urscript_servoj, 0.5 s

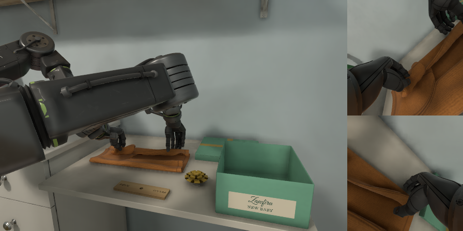R joints 100 15 -114 64 98 -57 28, 631 -52 34, -26 -10 -96, 90 34 -28, 56, tips 12 5 104, 18 74 105, 3 73 105, -11 74 102, -23 74 92. L joints 119 13 -139 120 47 -77 140, 521 103 33, 30 11 -95, -89 -33 -32, 0, tips 14 -37 102, 18 -49 105, 4 -48 104, -10 -43 102, -24 -45 92. Torso joints 575. Base. Camera 58 -526 326, 76 61 -22, 62 -78 -2
servoj([1.7438, 0.2565, -1.9840, 1.1203, 1.7164, -0.9930, 0.4945]) # right
rq_move(79) # right
set_thumb([0.012, 0.005, 0.104]) # right
set_index([0.018, 0.074, 0.105]) # right
set_middle([0.003, 0.073, 0.105]) # right
set_ring([-0.011, 0.074, 0.102]) # right
set_little([-0.023, 0.074, 0.092]) # right
servoj([2.0780, 0.2252, -2.4226, 2.0978, 0.8224, -1.3496, 2.4478]) # left
rq_move(255) # left
set_thumb([0.014, -0.037, 0.102]) # left
set_index([0.018, -0.049, 0.105]) # left
set_middle([0.004, -0.048, 0.104]) # left
set_ring([-0.010, -0.043, 0.102]) # left
set_little([-0.024, -0.045, 0.092]) # left
set_torso([0.575])
set_base([0.000, 0.000, 0.0000])

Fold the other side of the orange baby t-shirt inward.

servoj([1.7891, 0.2919, -2.0301, 1.2009, 1.7472, -0.9928, 0.5186]) # right
rq_move(78) # right
set_thumb([0.012, 0.006, 0.104]) # right
set_index([0.018, 0.073, 0.105]) # right
set_middle([0.003, 0.074, 0.105]) # right
set_little([-0.023, 0.075, 0.092]) # right
servoj([2.0823, 0.2268, -2.4208, 2.0993, 0.8256, -1.3486, 2.4447]) # left
rq_move(254) # left
set_thumb([0.014, -0.044, 0.099]) # left
set_index([0.018, -0.041, 0.102]) # left
set_middle([0.004, -0.046, 0.104]) # left
set_little([-0.023, -0.045, 0.092]) # left
set_torso([0.573])
